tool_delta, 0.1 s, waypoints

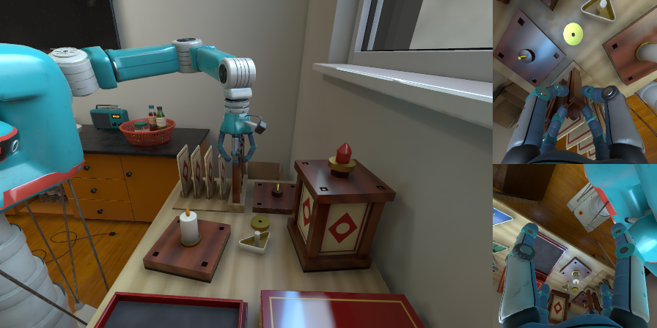R -376 85 255, 0 100 0, 25 0 97, 126, tips 0 -73 123, 72 0 123, 0 72 123, -72 0 123. L -21 258 576, 0 100 1, -6 1 -100, 28, tips 0 21 123, 21 0 123, 0 -21 123, -21 0 123. Base. Camera 427, 1 43 90, 100 -2 0

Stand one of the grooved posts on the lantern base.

R500500500 L500500500499499499492t500496500i496500500m500504500r504500500
